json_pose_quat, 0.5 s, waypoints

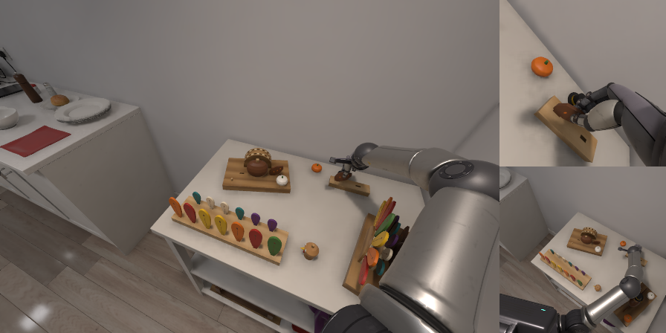R 463 -600 917, 0 0 -100, 68 -73 0, 1, tips 13 33 105, 20 47 106, 5 46 106, -9 34 51. Base. Head -24 43. Camera 126 -37 1458, 67 -30 -68, -41 -91 0
{"arm": {"position": [0.463, -0.600, 0.917], "rotation": [0.001, -0.931, -0.366, 0.002], "gripper": 0.001, "thumb": [0.013, 0.033, 0.105], "index": [0.020, 0.047, 0.106], "middle": [0.005, 0.046, 0.106], "ring": [-0.009, 0.034, 0.051]}, "base": [0.000, 0.000, 0.000], "head": [-0.427, 0.746]}

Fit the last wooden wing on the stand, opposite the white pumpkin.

{"arm": {"position": [0.463, -0.599, 0.954], "gripper": 0.000, "thumb": [0.015, 0.049, 0.098], "index": [0.018, 0.038, 0.103], "middle": [0.005, 0.039, 0.102], "ring": [-0.009, 0.035, 0.048]}}
